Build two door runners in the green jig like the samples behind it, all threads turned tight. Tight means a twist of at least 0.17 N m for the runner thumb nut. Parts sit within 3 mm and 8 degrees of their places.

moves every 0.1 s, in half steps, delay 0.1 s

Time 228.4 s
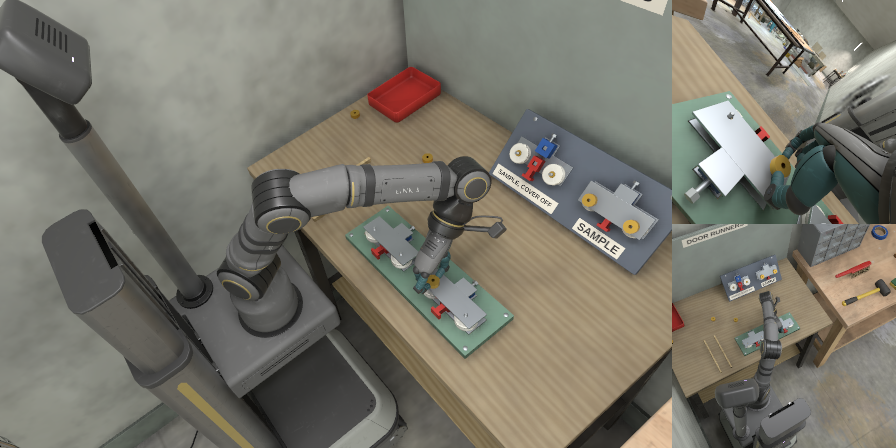C550 R511707378500600500424500436010t515524590i516555592m505538552e454646385

hold
R500502500
R500502500502498501500t501506498i501494498
R500500500502490501500t499500500i501500500
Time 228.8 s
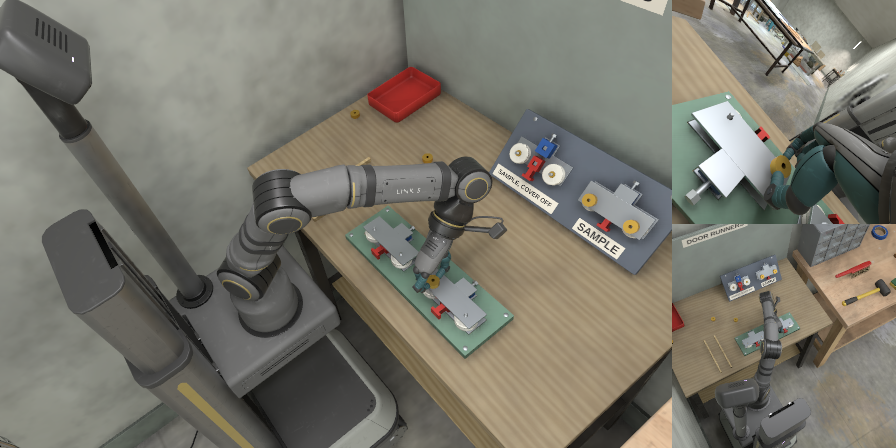C550 R511707378500600500423500436010t515523590i514555592m505538552e454646385

R500500500502460501500t500499500i500501500e478488501
R500498500500426500500t500498500i500502500
R501498498500392500500t500497500i500502500
R500498500500372500500t499497500i500503499
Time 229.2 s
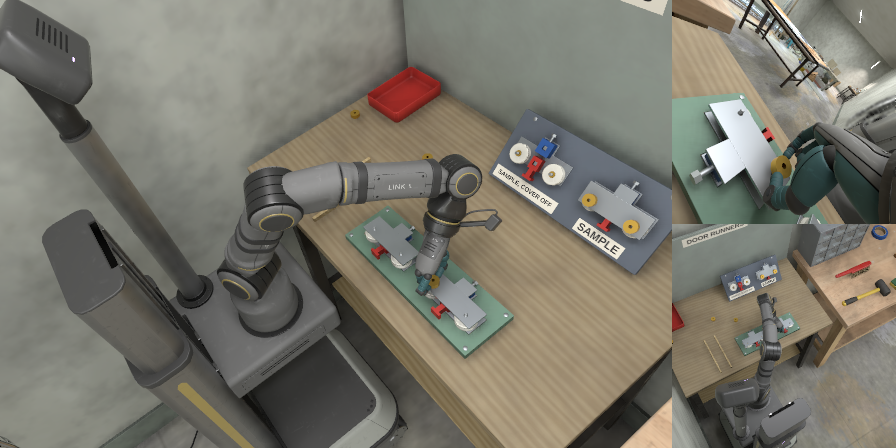C550 R511707378500600501442501419013t515522591i515557592m505538552e451645385

R500498500497364501500t499497500i500502500
R500498500497360501500t499499500m500500502
R500500500497358501500m500499505
R501500498500358500500
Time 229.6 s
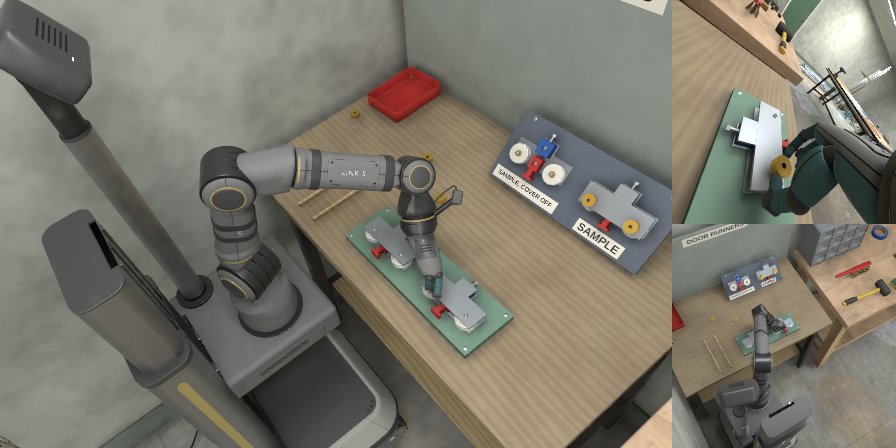C550 R511707378499600501515501401017t514519591i515559592m505538553e433638393

R503498499501360498500m500500505
R504496499501362498500m500500505
R504496499499368496500m500500504
R504496499499374496500m500500503
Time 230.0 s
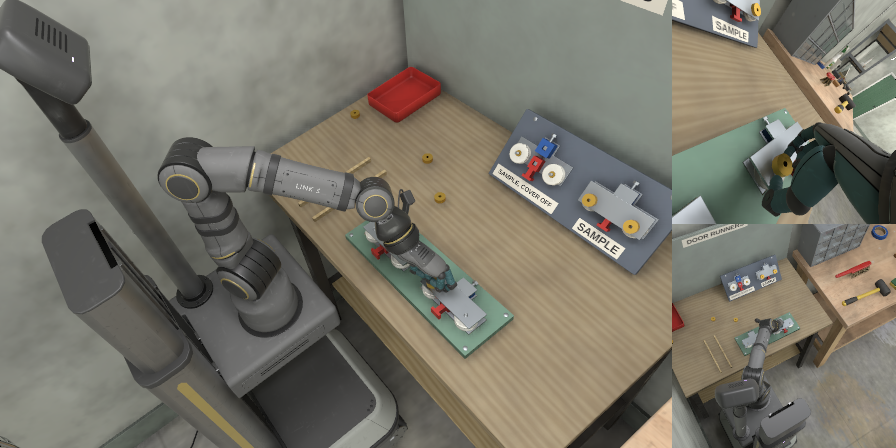C550 R511707378498600501581502442016t514519591i515559592m505537560e416638401

R503498497499380497500i499500499
R503498497499382497500
R503500497499380497500
R503500499499372497500
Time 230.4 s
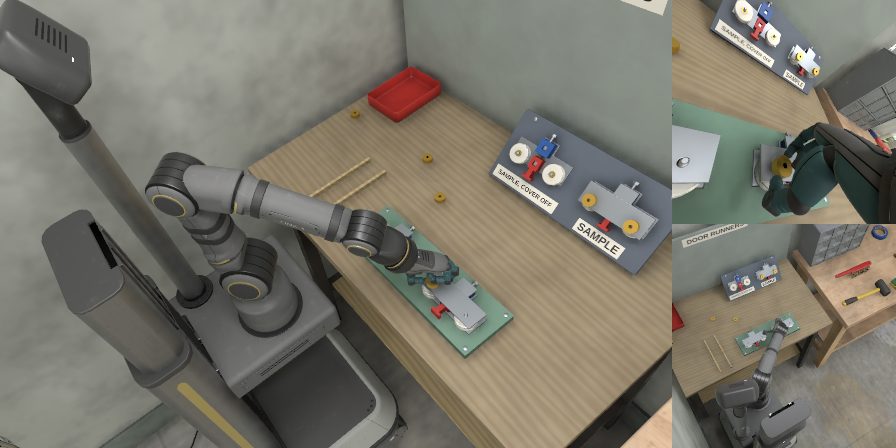C550 R511707378499600500600501506016t514519591i514559591m505537562e413638393

R504498499501364498500
R504498499501360498500
R506498502501358496500
R504498501501358496500
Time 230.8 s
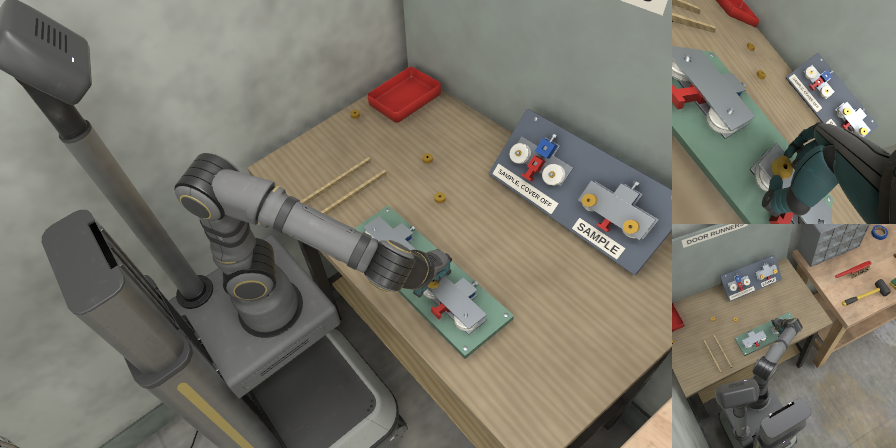C550 R511707378499600499568501574016t514519591i514560591m505537562e426637389

R501500503503362499500e624536498
R499500502502382501500
R497502501502410501500
R500500500502446501500
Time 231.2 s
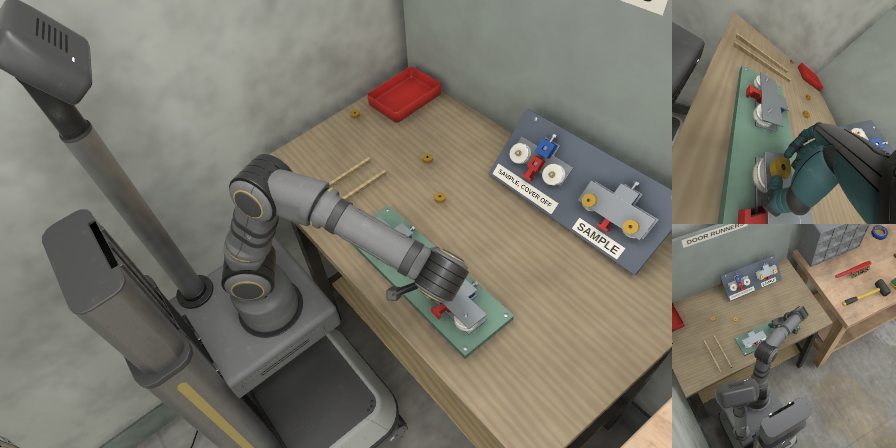C550 R512707378500600499500501600016t514519591i514560591m505537562e447642390

R500500500
hold
R499500502500498500500
hold
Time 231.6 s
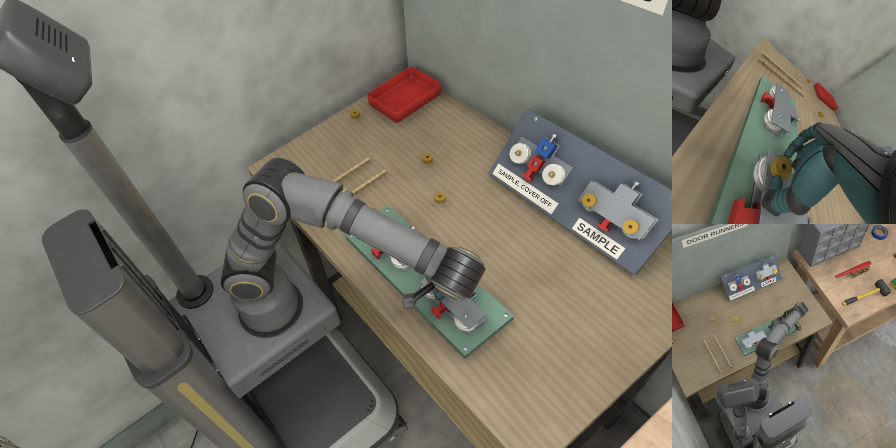C550 R512707378500600500483500599016t514519591i514560591m505537562e452645389

hold
hold
Rt500504500i500497500
Rt501505500i501495500
R502498501499508502500
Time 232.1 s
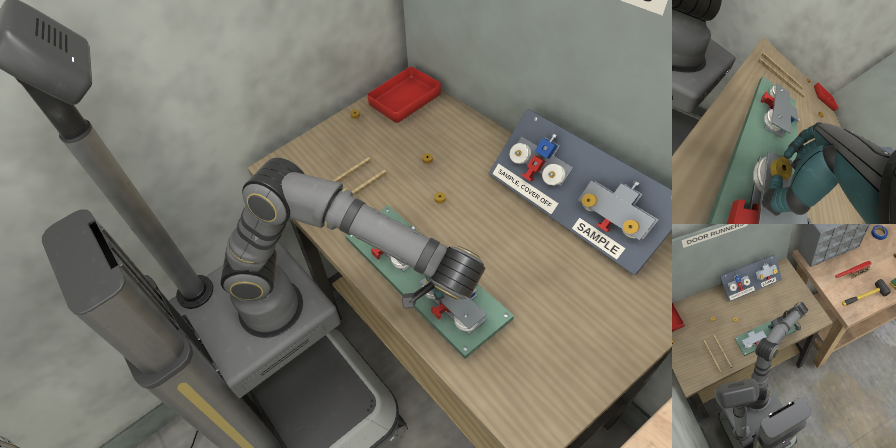C550 R512707378501600500483500599014t514521591i514558591m505537562e452645389

R502500501499522502500t500501499i500499499
R502500501500548500500t500508496i501492496m500500498
R500502500500576500500t502516492i503485492m500500497
R500502500500606500500t502519492i503484492
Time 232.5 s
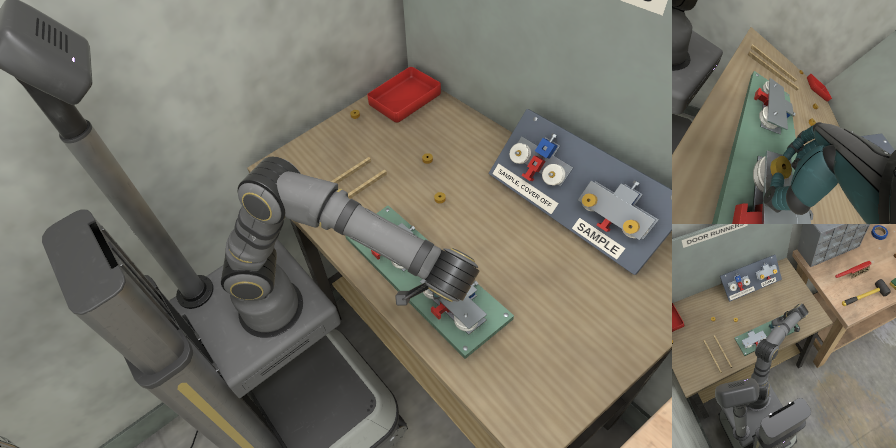C550 R512707378500600500499500600010t514522590i515555590m505537561e450644389

R500502500500624500500t503514494i502489495m500500497
R498502499500636500500t503512495i500491496
R498502499500638500500t504514494i500489495m500500497
R498502499500638500500t504516492i501487493
